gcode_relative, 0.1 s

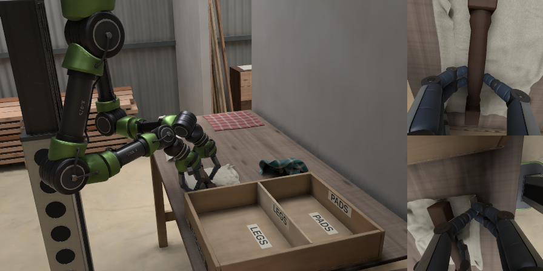R 342 -126 37, 11 -1 -99, -99 4 -11, 0, tips 0 -5 146, 12 4 148, -12 4 148. L 414 -24 30, -1 1 -100, 100 -2 -1, 25, tips 0 22 145, 12 -21 146, -12 -20 147. Base. Camera 96 -1283 685, 23 91 -35, 96 -26 -4

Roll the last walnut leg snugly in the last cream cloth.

T1 G91 G1 X-0.5 Y-0.4 Z-0.2 A-0.1 B-0.5 C0.1 S0.0
T2 G91 G1 X-0.2 Y-0.2 Z-0.9 A0.0 B0.0 C0.0 S10.6
